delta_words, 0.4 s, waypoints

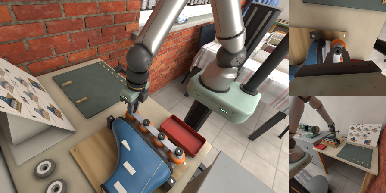R 15 429 372, 1 100 0, 57 0 82, 26. Base. Camera 526, 10 69 72, 99 -14 0

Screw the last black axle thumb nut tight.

R right 0 cw 48 close 4 B500500500
